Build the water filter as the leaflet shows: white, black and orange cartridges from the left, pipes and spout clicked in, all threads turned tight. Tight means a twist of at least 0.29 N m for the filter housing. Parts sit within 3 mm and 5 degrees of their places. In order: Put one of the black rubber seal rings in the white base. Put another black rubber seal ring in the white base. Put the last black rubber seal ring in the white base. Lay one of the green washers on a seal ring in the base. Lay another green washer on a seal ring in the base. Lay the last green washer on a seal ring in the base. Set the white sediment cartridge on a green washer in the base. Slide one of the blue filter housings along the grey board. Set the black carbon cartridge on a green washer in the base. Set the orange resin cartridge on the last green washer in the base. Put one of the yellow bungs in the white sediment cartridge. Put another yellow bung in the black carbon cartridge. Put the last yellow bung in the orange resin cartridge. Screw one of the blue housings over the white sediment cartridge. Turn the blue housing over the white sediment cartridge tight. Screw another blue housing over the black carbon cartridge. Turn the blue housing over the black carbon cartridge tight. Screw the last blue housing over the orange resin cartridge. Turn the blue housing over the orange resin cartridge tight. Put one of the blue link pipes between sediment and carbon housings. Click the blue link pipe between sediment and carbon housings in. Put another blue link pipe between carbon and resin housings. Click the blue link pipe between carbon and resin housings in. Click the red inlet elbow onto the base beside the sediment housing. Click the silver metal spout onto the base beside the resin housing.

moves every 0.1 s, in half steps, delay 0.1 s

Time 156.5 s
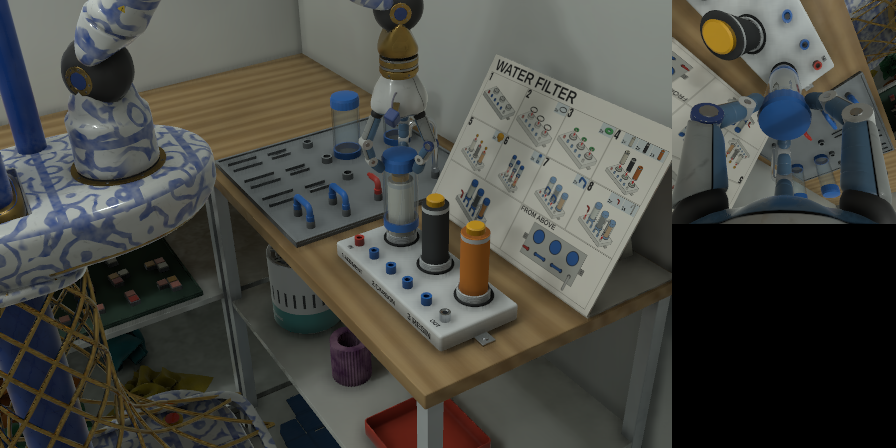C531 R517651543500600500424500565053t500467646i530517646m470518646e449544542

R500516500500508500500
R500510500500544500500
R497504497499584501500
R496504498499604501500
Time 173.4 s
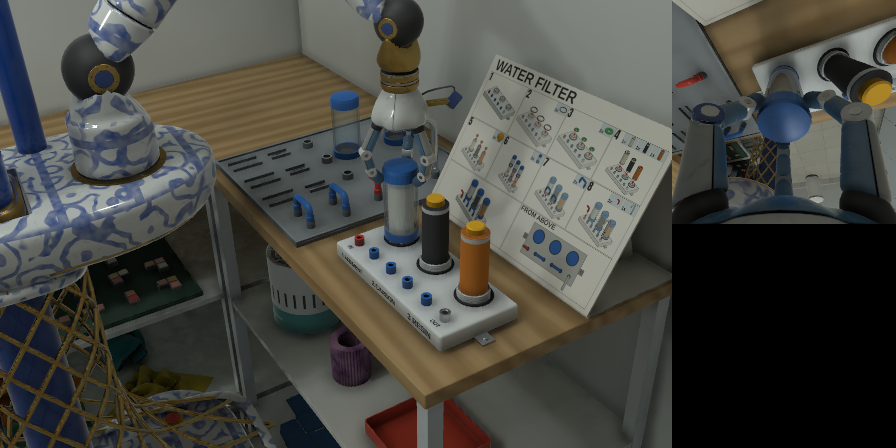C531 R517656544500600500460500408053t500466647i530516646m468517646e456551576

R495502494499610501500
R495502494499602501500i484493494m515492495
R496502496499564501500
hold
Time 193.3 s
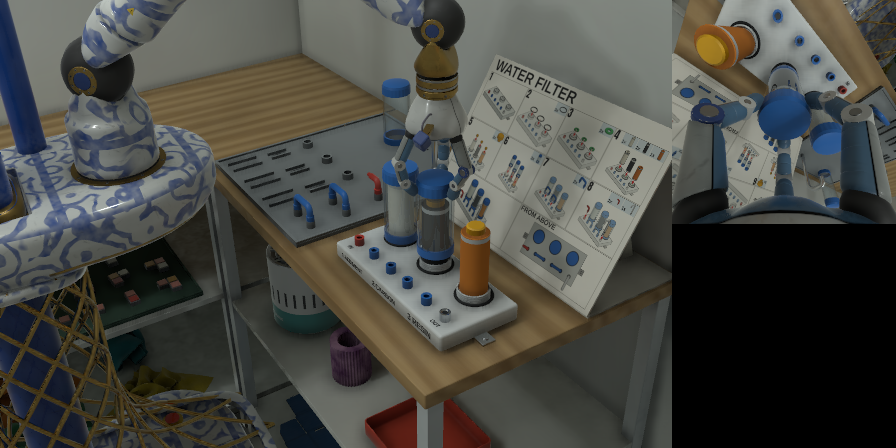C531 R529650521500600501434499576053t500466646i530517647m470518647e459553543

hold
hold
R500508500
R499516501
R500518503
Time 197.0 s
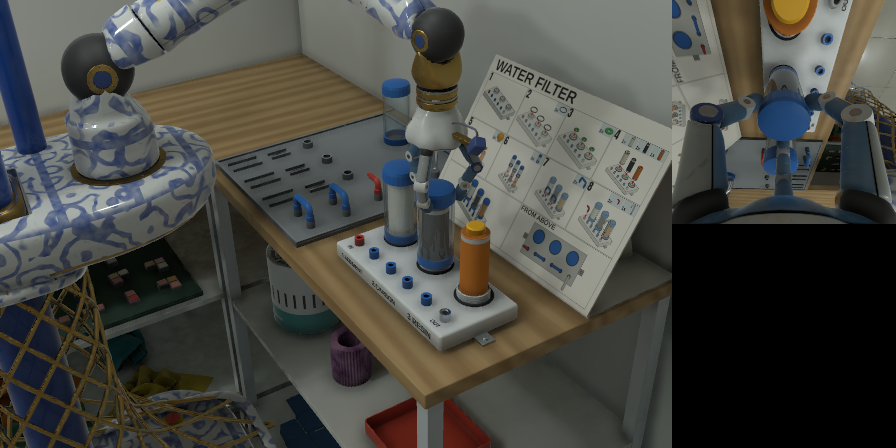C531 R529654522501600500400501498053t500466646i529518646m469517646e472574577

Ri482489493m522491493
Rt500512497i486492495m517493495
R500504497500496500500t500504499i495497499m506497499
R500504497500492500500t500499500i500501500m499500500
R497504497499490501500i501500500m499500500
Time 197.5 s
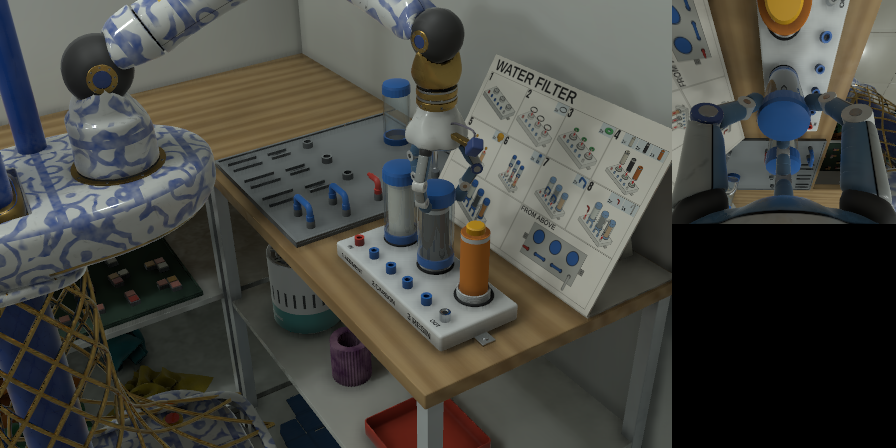C531 R529654522501600500400501500054t500466646i529518646m468517646e472574577

R499504499499484501500t500498500i502500500m499501500
R499502499500450500500t500498500i503501500m500501500
R500500500500414500500t500495500i505503500m497503500e496486490
R499498501500398500500t500495500i505502500m497504500
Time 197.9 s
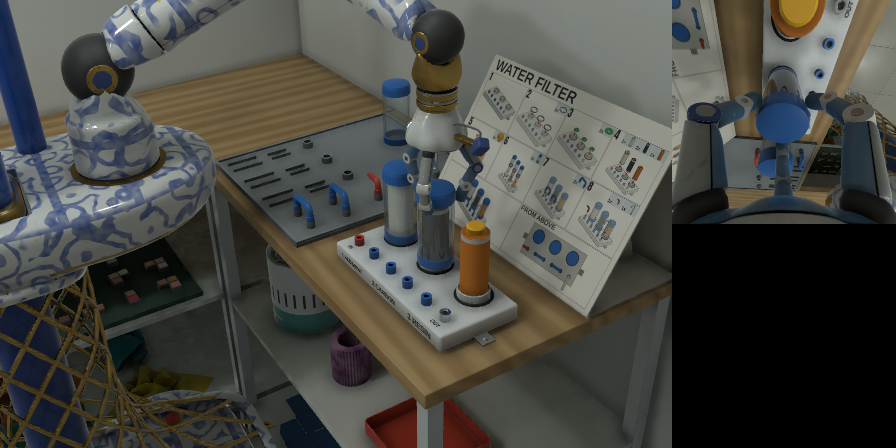C531 R529655522500600500402500481059t500463646i530519646m465518646e472573576

R501500501500394500500m498503500
R500498500501394501500t500499500m500501500
R500498500501394501500e492482483
R499498501500394500500
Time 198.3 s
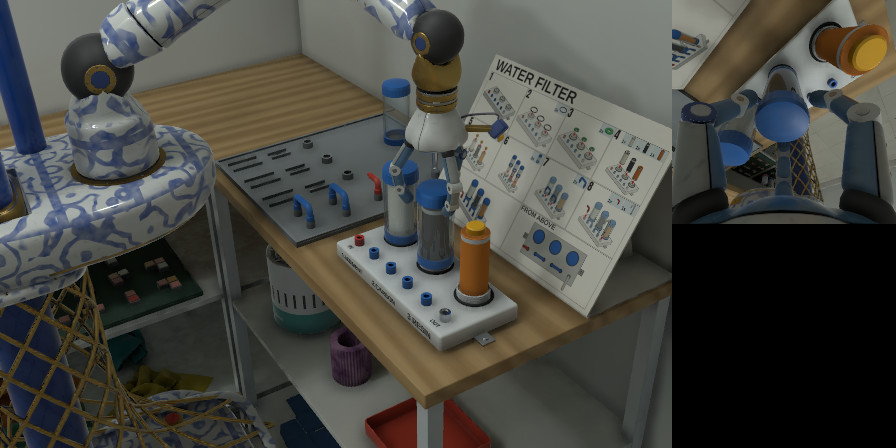C531 R529655522500600500443500418067t500458646i535521646m463521646e470568572

R499500501500394500500
R499500499500394500500
R500498500500394500500
R500498500501394501500e493486480
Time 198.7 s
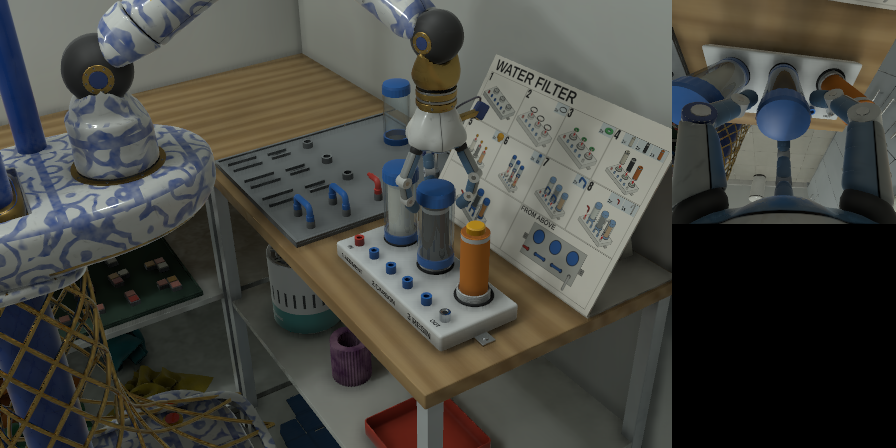C531 R529655522500600499519499402067t500458646i535521646m464521646e468564568

R500498500501394501500
R500500500500394500500
R500500500500394500500
R499500501501394501500
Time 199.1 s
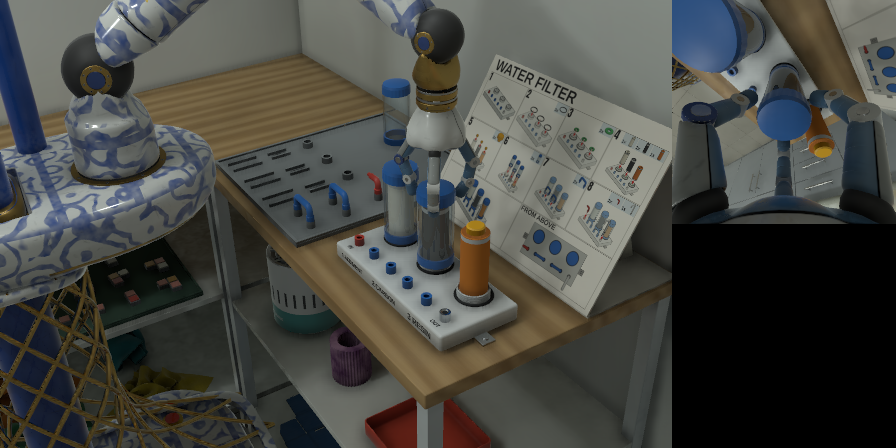C531 R529654522500600499583499445067t500458646i535521646m464521646e467560563

R500498500501394501500
R499498499500396500500
R500498500501396499500e493492477
R500500500500394500500
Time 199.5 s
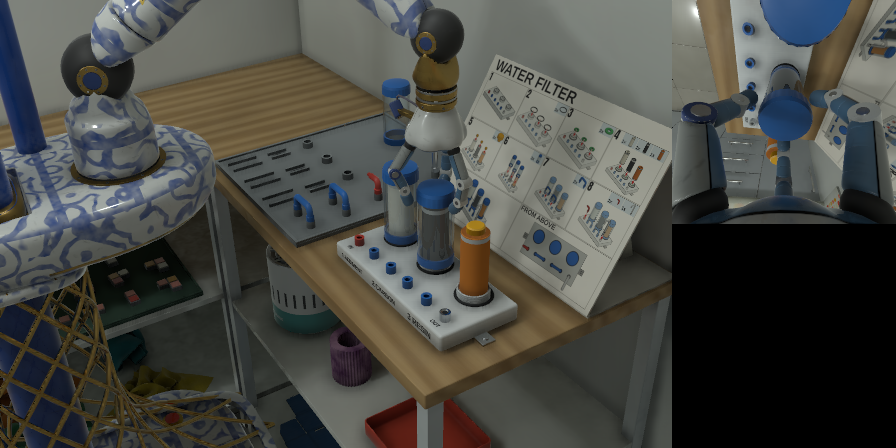C531 R529654522500600499598500520067t500458646i535521646m464521646e464557557

R500500500500394500500
R500498500501394501500
R501500499501394501500
R501500499500394500500
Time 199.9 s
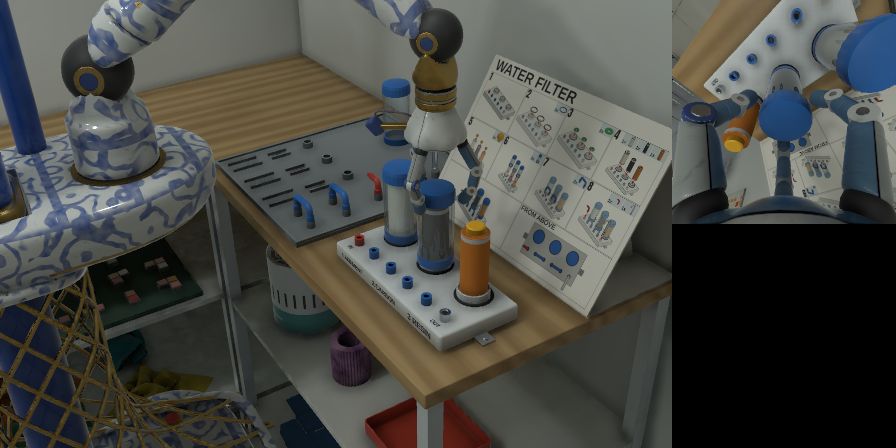C531 R529654522500600499554500584067t500458646i535521646m464521646e463556552

R500500500501402499500
R500498500500438500500
R500498500500478500500
hold
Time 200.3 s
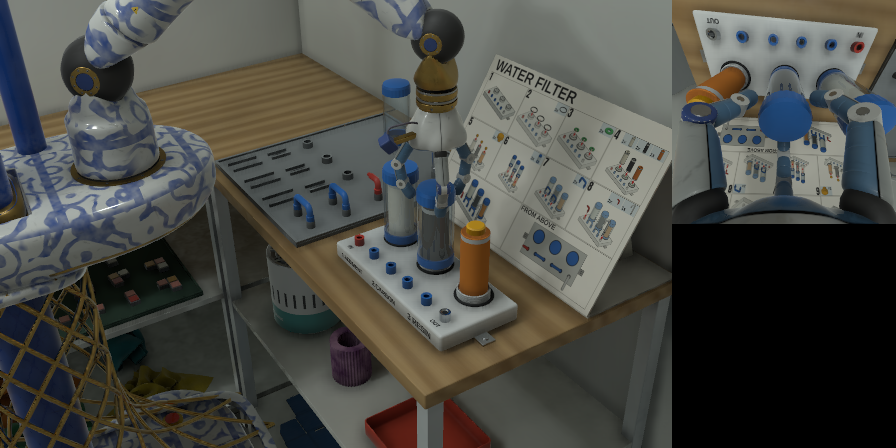C531 R529654522500600499491500600067t500458646i535521646m464521646e462555546

R500500500
Rt500502500i498499500m502499500
Rt500505500i496498500m504498500
Rm504498500
Rt500505500i496498500m504498500
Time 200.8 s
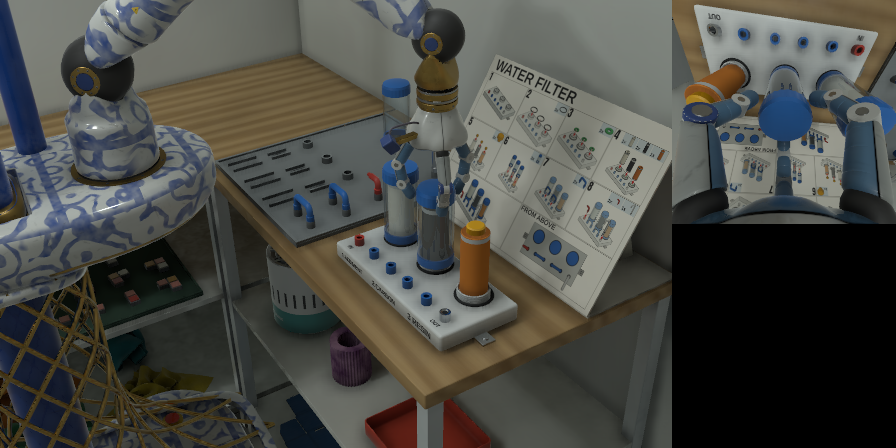C531 R529654522500600500490500600064t500460646i534520646m465520647e462555546

Rt500505500i496498500m504498500
Rt500505500i501500500m504498500
Rt500501500i499499500m501499500
Rt500505498i493495498m508496498
Rt500510497i485491496m514492496
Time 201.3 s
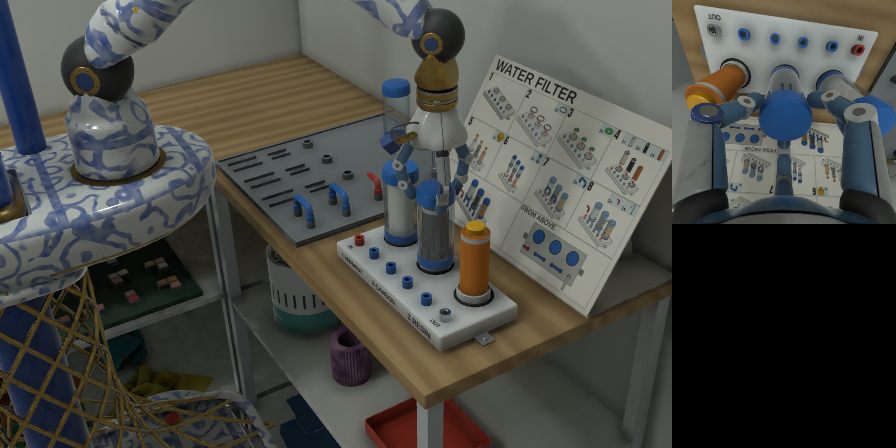C531 R529654522500600500490500600055t500466646i531518646m469518647e462555546

Rt500513496i482490494m518490494
R500500500500506500500
R500500500500544500500e503500519
R499500499500584500500m516490494
R500500500500604500500
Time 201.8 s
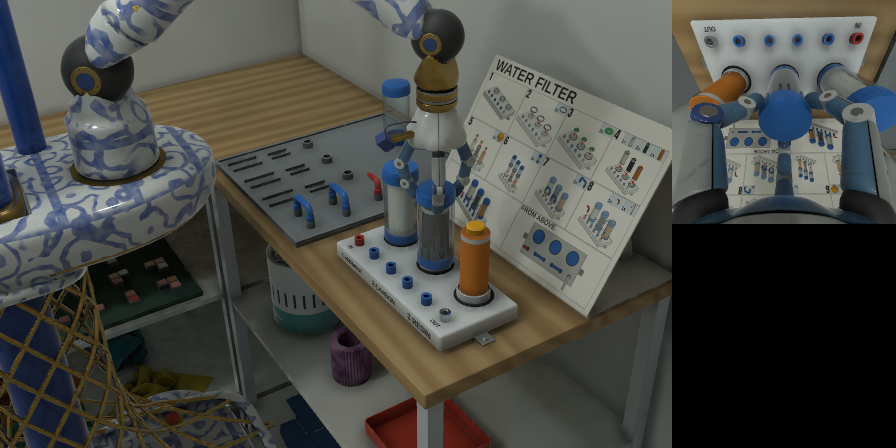C531 R529655522500600500512500599054t500466646i531517646m470518647e462555548

R500500500499608501500
R500500500499608501500
R500500500500606500500
R500500500499606499500
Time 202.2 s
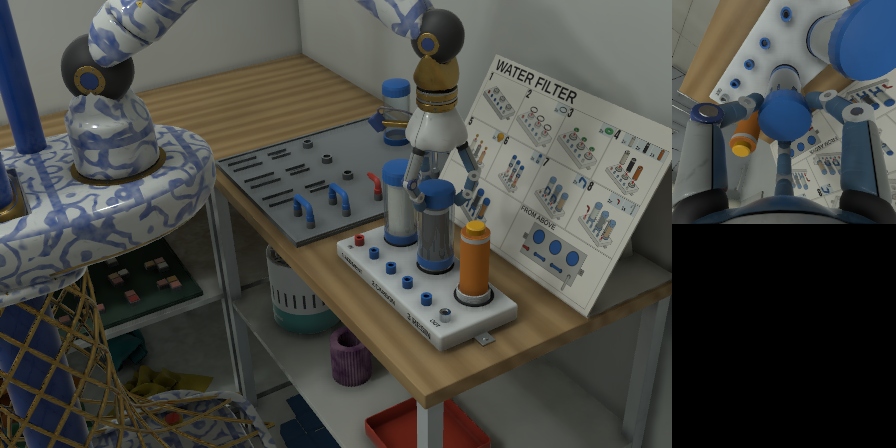C531 R529655522500600500580500561053t500466646i531517646m470518646e464556553

R500500500497608500500e509512535
R500500500500608500500
R500500500500608500500i482493494m515489494
R499502499500608500500
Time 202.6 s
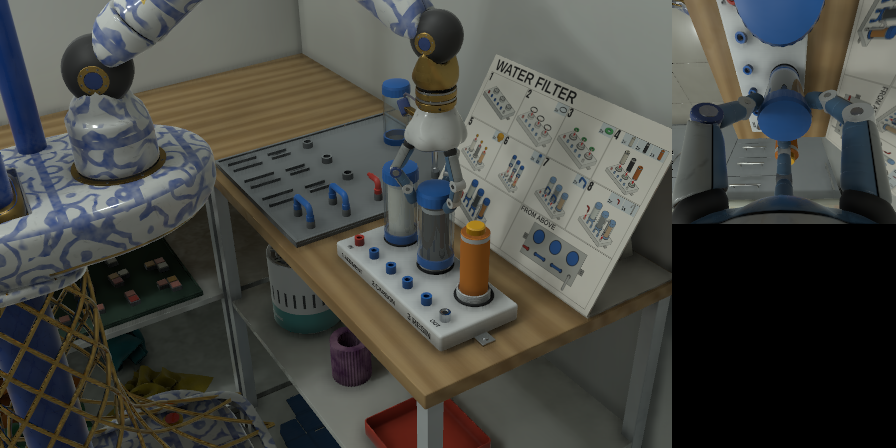C531 R529655522500600500599500485053t500466646i531517646m470518646e465559560

R501502499499606501500
R501500499499606501500e511520530
R500502497499608499500
R499502499499608499500
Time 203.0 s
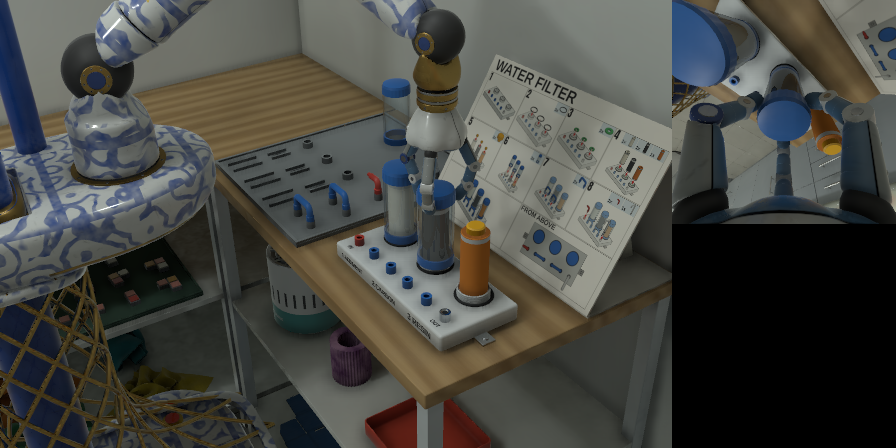C531 R529655522500600500558500419053t500465646i530517646m469517646e468562565

R500500497500608500500
R500502497499608501500
R500502497499608501500e510524526
R500502497497608500500i484493495m516491494
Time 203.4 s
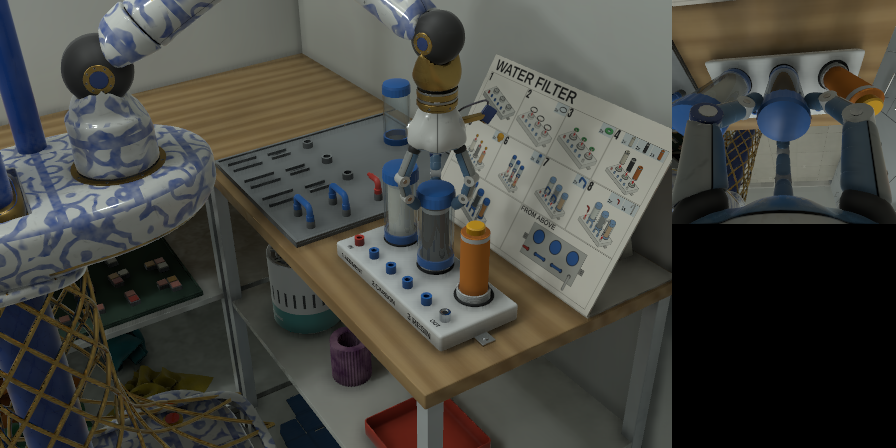C531 R529655522500600500482500402053t500465646i530517646m469516646e469566570

R499502496499608499500
R499502496500606500500
R499502496500606500500e509528519
R499502496499608501500
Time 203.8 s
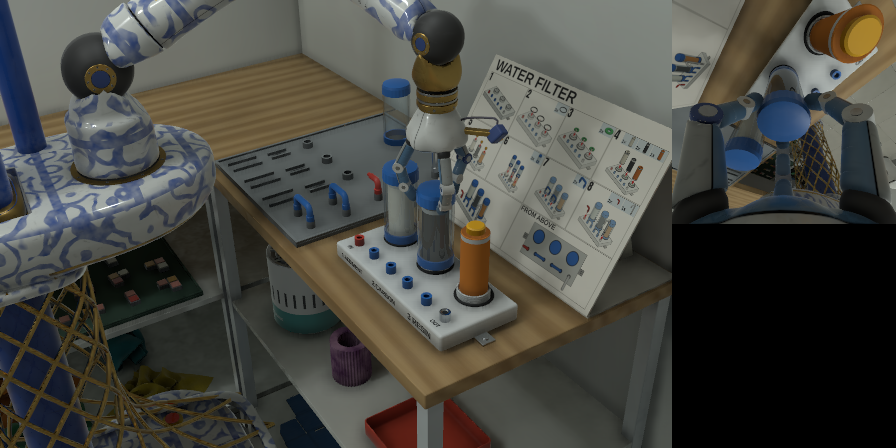C531 R529655522500600500417500445053t500465646i529517646m468516646e471570574

R497502497499600501500
R499502496499562501500
R500502497500524500500t500513496i486492495m518492494
hold
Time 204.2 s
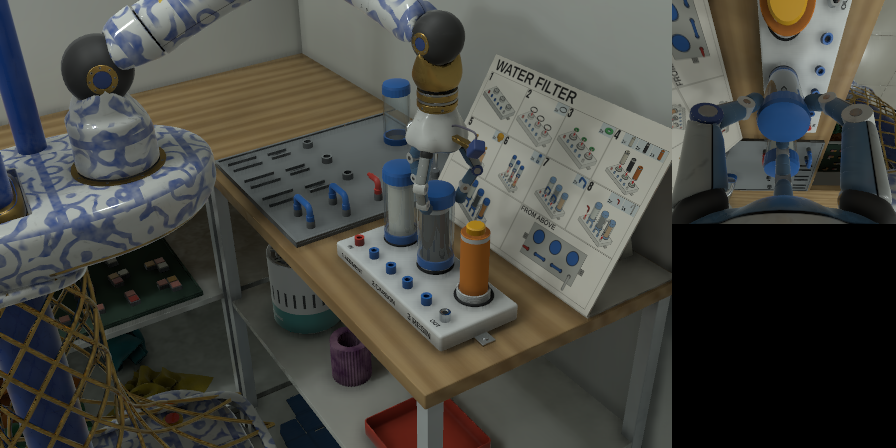C531 R529655522500600500400500499053t500466646i528518646m468516646e472574577

hold
R497500497499496501500t500510497i490493497m514494496
R497500497499492501500t500503499i496498499m505498499
R499502499500490500500t500499500i501500500m500501500
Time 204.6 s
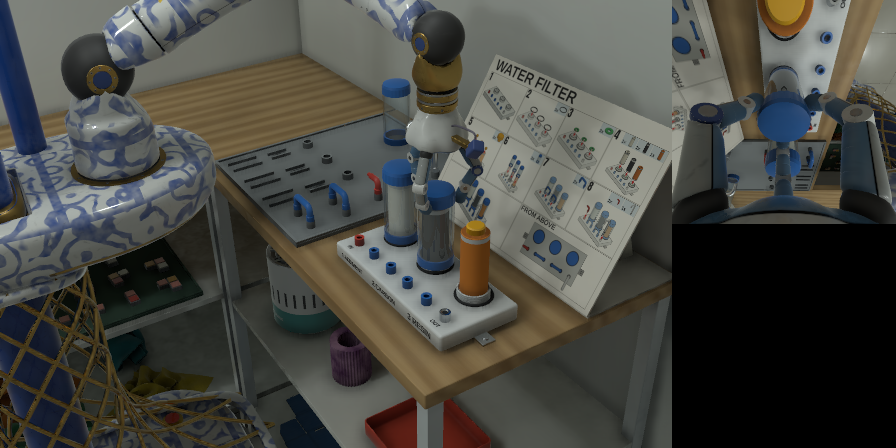C531 R529655522500600500400500499054t500466646i529518646m467517646e472574577

R499502499500484500500t500499500i501501500m499501500
R499502499500450500500t500498500i502501500m499501500
R499500499500414500500t500498500i502501500m499501500
R499498501501396501500t500496500i504502500m497502500e494482487
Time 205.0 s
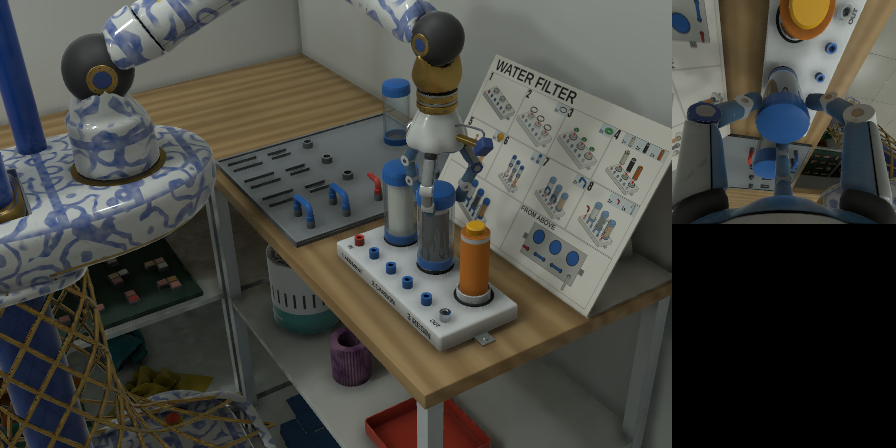C531 R529655522500600500404500473058t500463646i530519646m465518646e472573576

R499498501501394501500m497502500
R500500503500394500500m499501500
R500500500500394500500t500499500i502500500m500501500
R500498500500394500500t500499500i502500500m501501500
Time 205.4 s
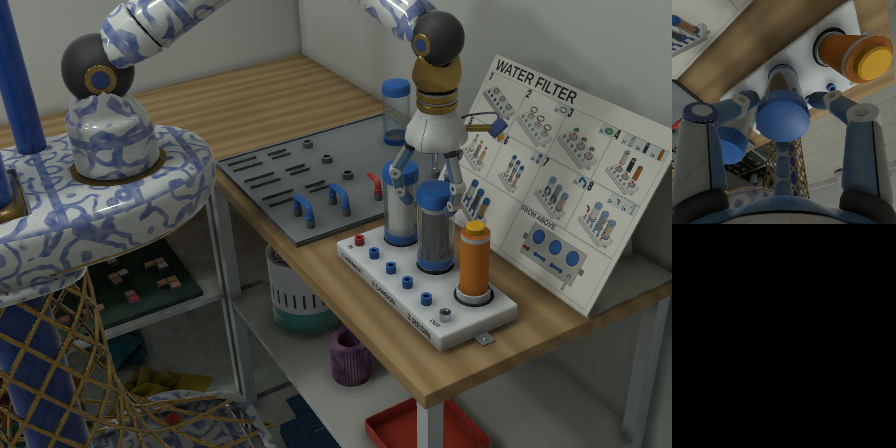C531 R529655522500600500452500412065t500460646i533521646m463519646e471569573

R500498500500394500500e492482483
R499500501500394500500
R499500501501394501500
R499498499501394501500i501500500
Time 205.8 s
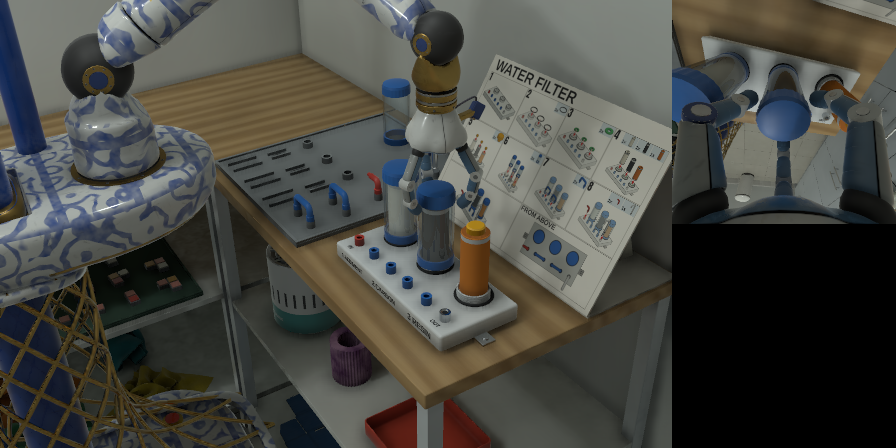C531 R529655522500600499529499404066t500459646i535521646m464520646e469565569

R501498499500394500500
R500500500500394500500e493486480
R500498500501394501500
R499500501501396501500
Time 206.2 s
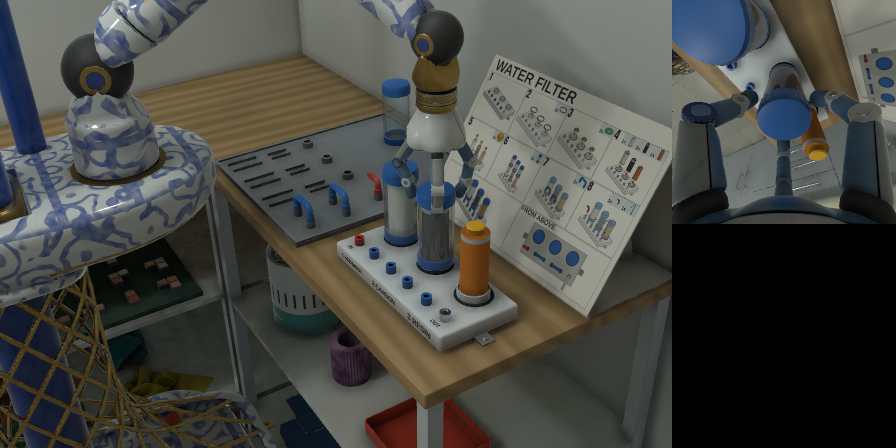C531 R529655522500600499588500453067t500459646i535521646m464520646e467561563

R500500500501394499500
R500498500501394499500
R500498500500394500500
R501498499500394500500e494494478
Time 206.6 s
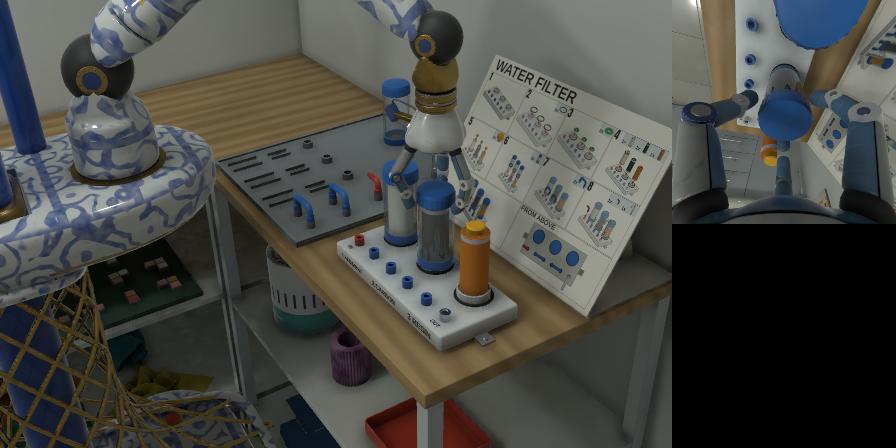C531 R529655522500600500595500530067t500459646i536521646m464520646e465558557

R500500500500394500500
R500500500500394500500
R499498499500396500500
R500498500500396500500
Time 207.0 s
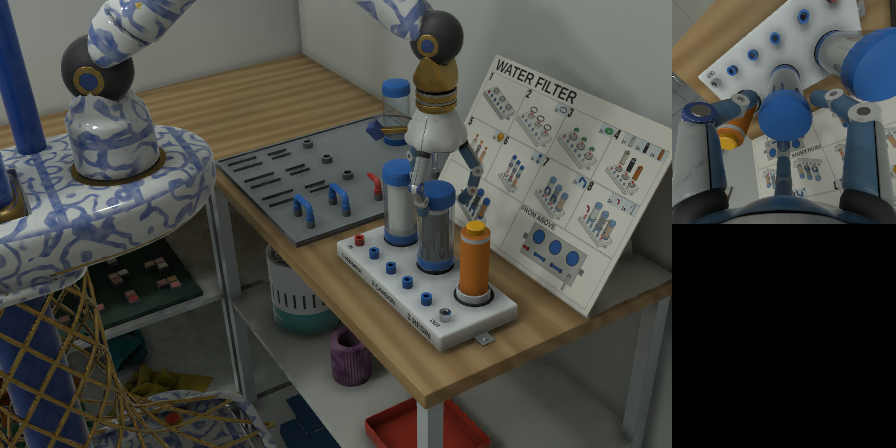C531 R529655522500600499545500589067t500459646i536521646m464520646e463556552

R500500500500402500500
R500500500500438500500
R500498500500478500500
hold
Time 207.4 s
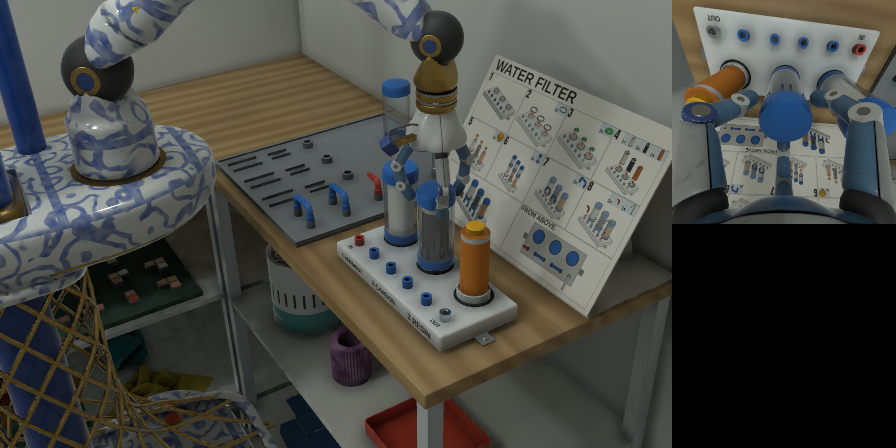C531 R529655522500600499490501600067t500459646i536521646m464520646e462555547

R500500500
Rt500502500i498499500m502499500
Rt500504500i496498500m504498500
Rt500504500m504498500
Rt500504500i496498500m504498500
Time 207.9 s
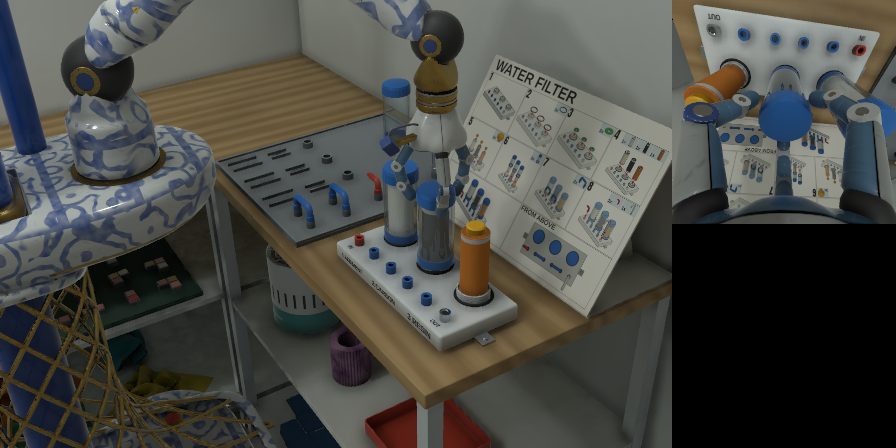C531 R529655522500600499490501600062t500461646i534520646m466519646e462555547

Rt500504500i497498500m504498500
Rt500504500i501500500m504498500
Rt500504500m500501500
Rt500502500i497498500m504498499
Rt500507498i490494498m510494497
Rt500511496i483490495m517490494
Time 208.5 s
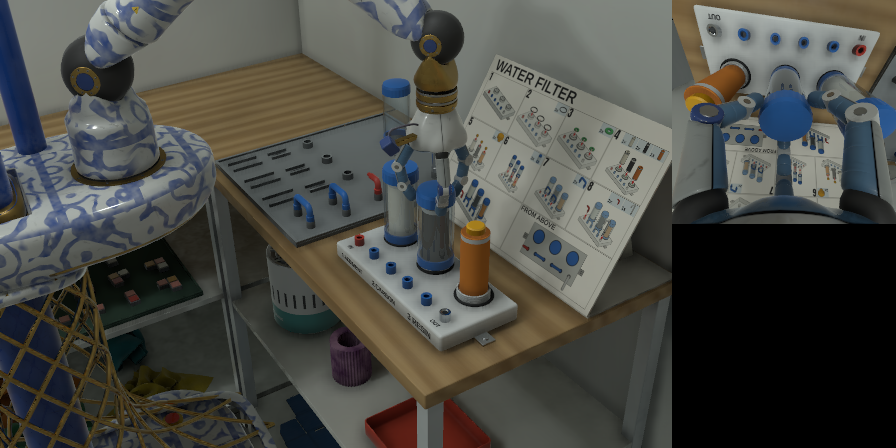C531 R529655522500600499490501600056t500466647i532519646m468518647e462555547

R500500500500506500500t500513496i483490495m518490494
R500500500500544500500t500512496
R500500500500584500500
R500500500500604500500m516490494e510506532
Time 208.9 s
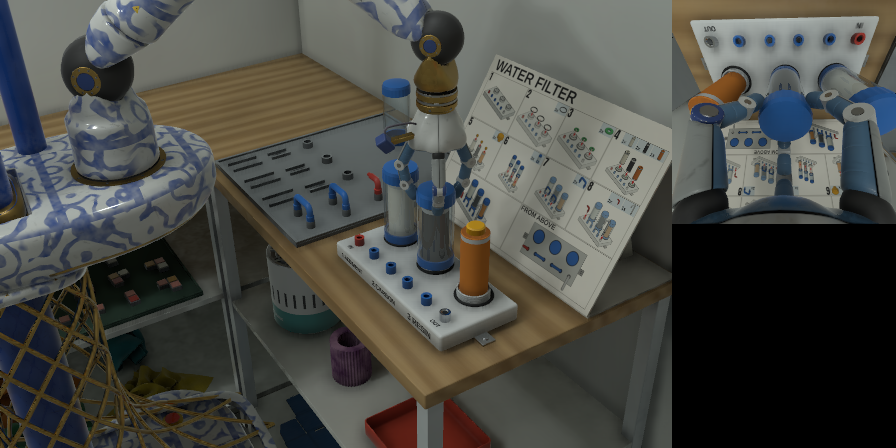C531 R529655522500600499512500599054t500467646i532517646m470518646e462555548

R499500501500608500500i483492494
R499500501500608500500
R500500500500606500500
R500500500499608501500
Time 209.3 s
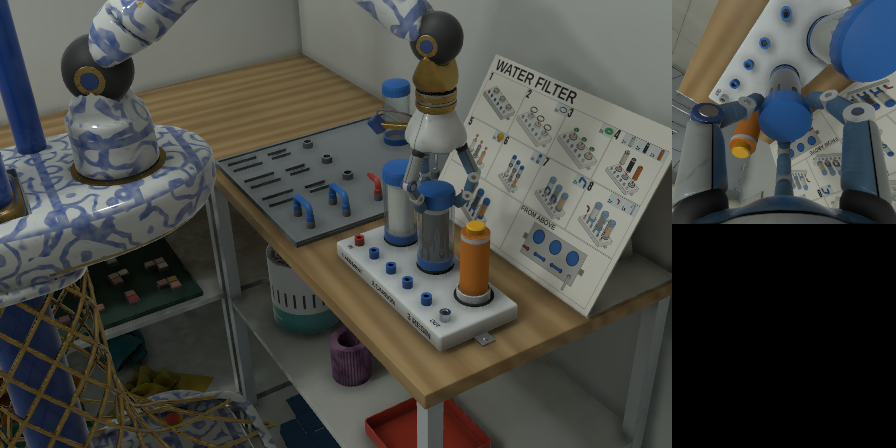C531 R529655522500600500580500560053t500467646i531518646m470517646e464557554

R500500500499608501500
R500500500500606500500
R500500500499608499500e510514532
R501500499499608499500i483493495m515490495
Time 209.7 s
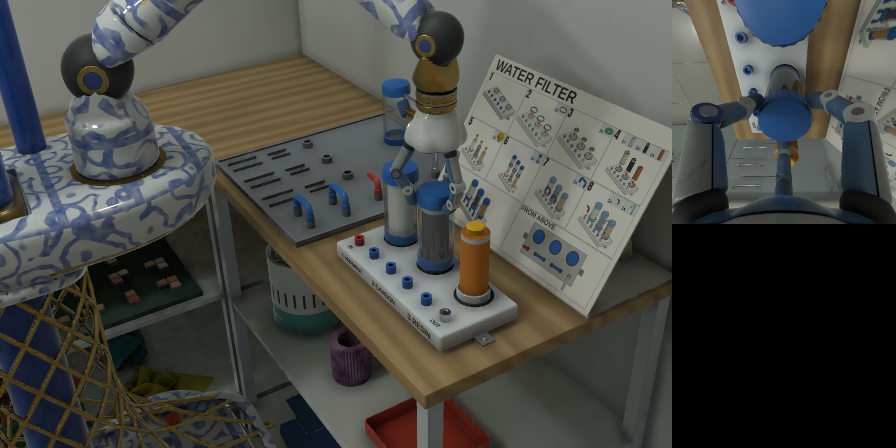C531 R529655522500600500599500485053t500466646i531517646m470517646e466559559

R501500499500608500500
R501500499500606500500
R501500499499606501500
R500500497497608500500e511522528
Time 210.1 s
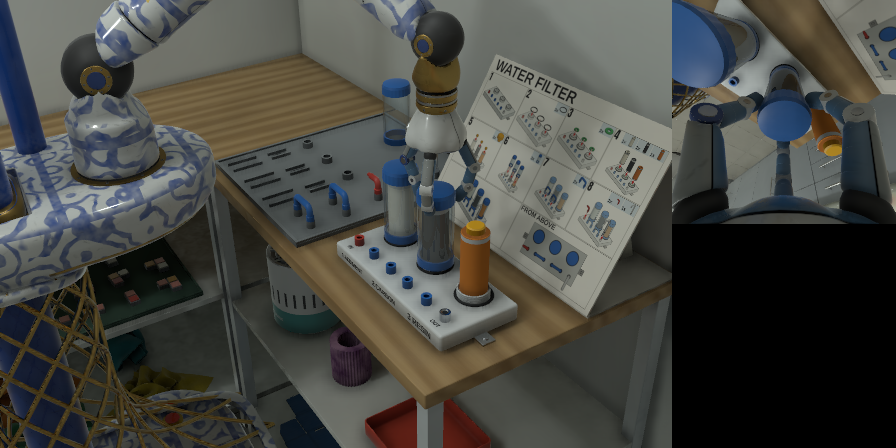C531 R529655522500600500558500419053t500466646i531517646m469516646e468562565

R500502497499608499500
R500502497499606499500
R500502497500608500500
R500502497500608500500
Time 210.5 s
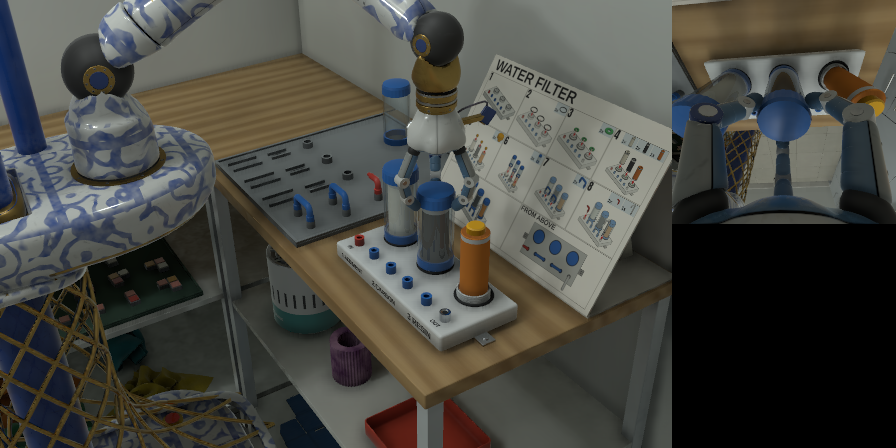C531 R529655522500600500482500402053t500466646i530517646m469516646e469566570

R499502496499608501500e512526522
R499502496499608501500
R499502496500608500500
R499502496499608499500t500513496i486492495m517492494
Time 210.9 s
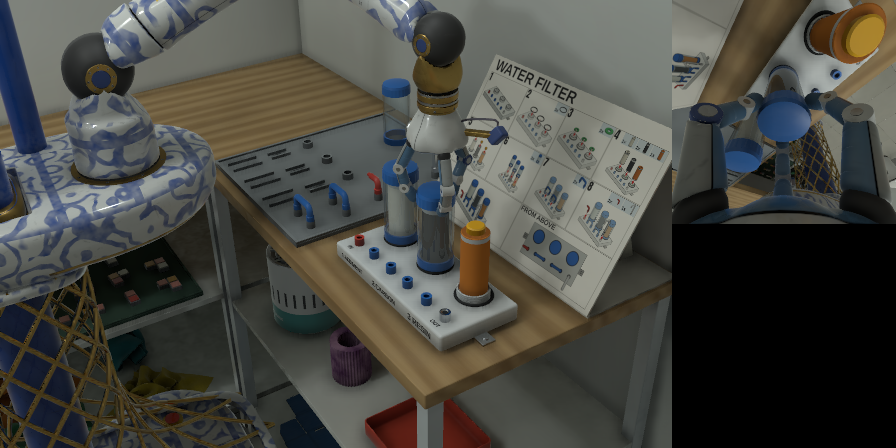C531 R529655522500600500416500445053t500466646i530518646m468516646e471571574

R499502496499600501500e508526517
R499502496499562501500
R499502496500522500500
R499500496500504500500
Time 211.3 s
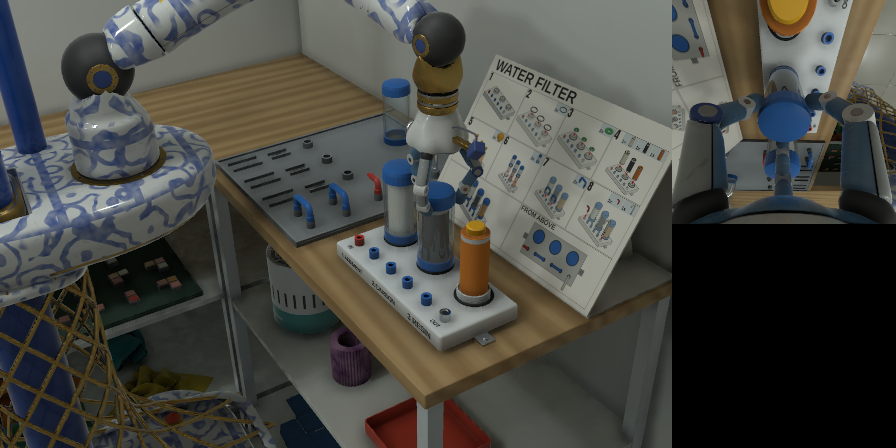C531 R529656522500600500400500500053t500466646i530518646m468516646e473575577

hold
hold
R497502497500496500500t500509497i490493496m513493496
R499502496500492500500t500503499i496498499m505498499
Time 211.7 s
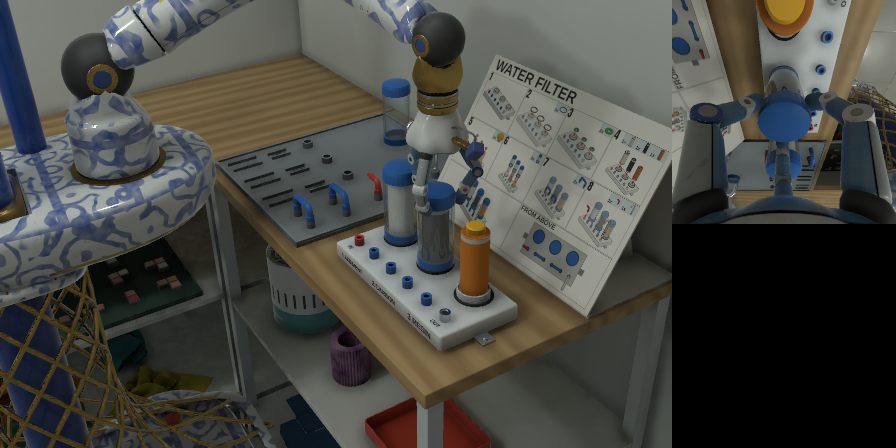C531 R529656522500600500400500500054t500466646i530518646m468516646e473575577

R499500496499492501500t500499500i501500500m500501500
R497500497499484501500t500499500i501501500m500501500
R499502499500450500500t500498500i502500500m500502500
R499502499500414500500t500498500i503501500m499502500
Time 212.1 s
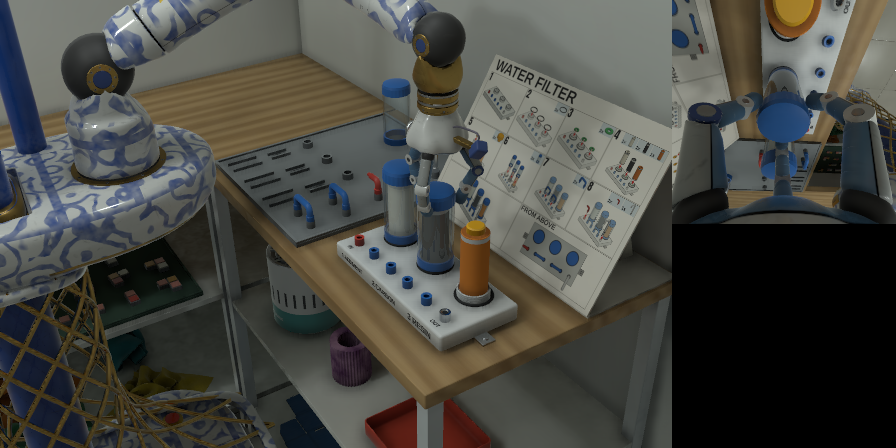C531 R529656522500600500401500489057t500464646i530519646m465516647e473575577

R499500499500396500500t500496500i504502500m498503500e494482487
R499498501500392500500
R499498501501394501500m499501500
R500498500501394501500
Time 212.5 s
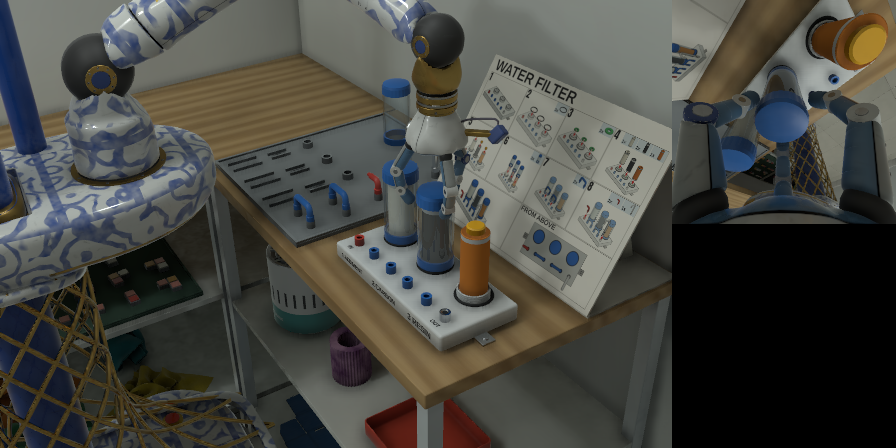C531 R529656522500600499436500424064t500460646i534521646m463519647e471571574

R500500500500394500500t500499500i501500500m500501500
R499500501500394500500e491480484
R499498501500394500500i501500500m501501500
R500500500501394501500i501500501
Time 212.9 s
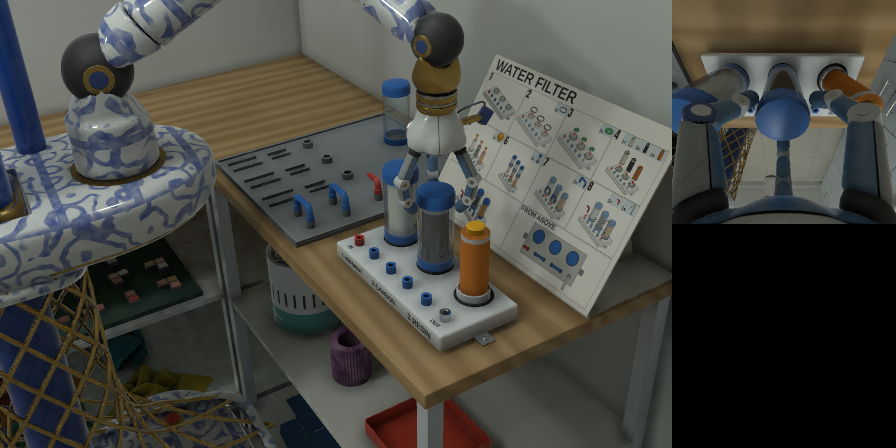C531 R529656522500600499509499400065t500460646i535521646m464520647e469566570

R500498500501394501500t500499501
R500498500500394500500e493484480
R500498500501394499500
R500500500501394501500
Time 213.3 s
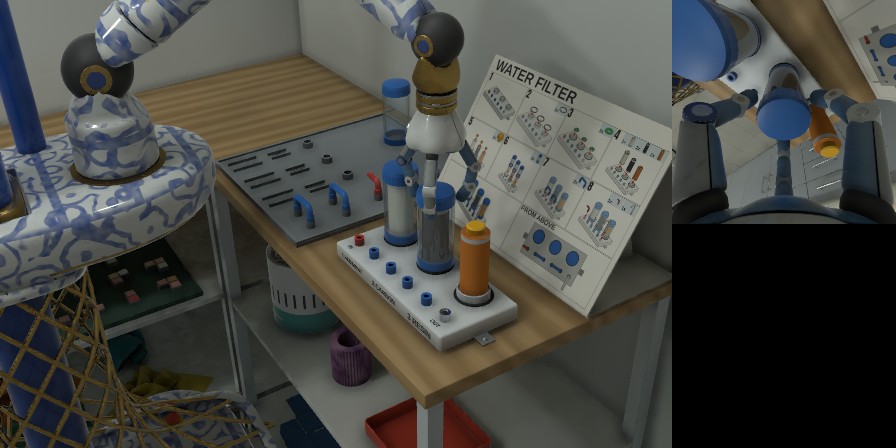C531 R529656522500600499577499437067t500459647i536521647m464520647e468562565

R499500499501394501500
R500500500500394500500
R500498500500396500500
R500498500500396500500e493492480
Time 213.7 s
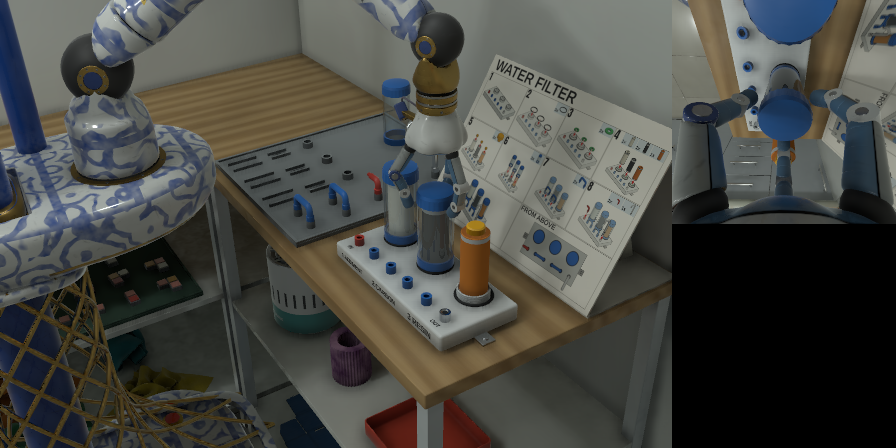C531 R529656522500600499599500511067t500458647i536521647m464520647e466559559

R500498500501394499500
R500500500500394500500
R499500499500394500500
R501498499500394500500
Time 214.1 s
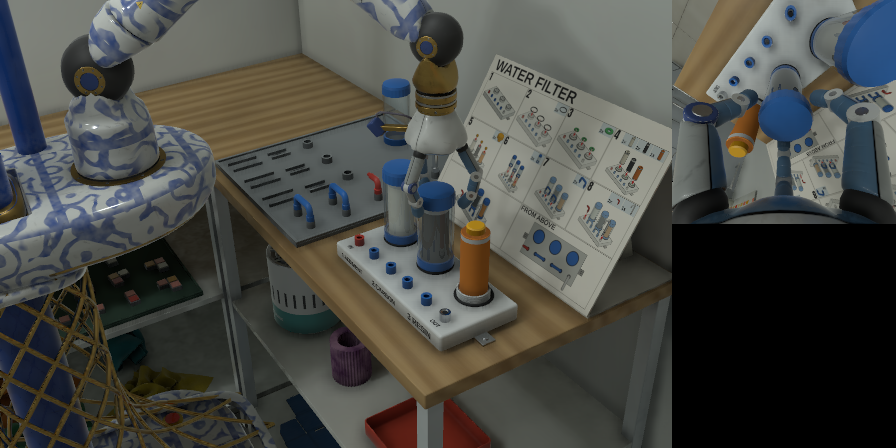C531 R529656522500600499562500578067t500458647i536521647m464520647e464557554

R500498500500396500500
R500500500500402500500
R500500500500438500500
R500498500500478500500
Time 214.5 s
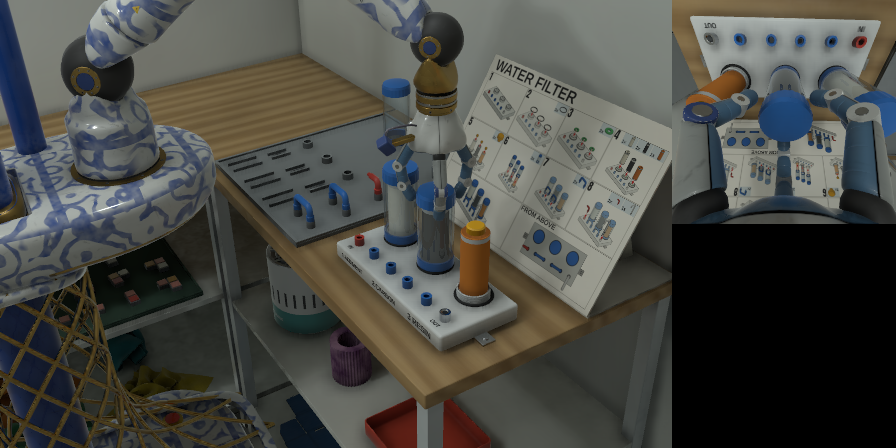C531 R529656521500600499494501600067t500458647i536521647m464520647e462555547

hold
hold
Rt500503500i497498500m503499500
R500500500t500506500i495497500m504498500
Rm504498500
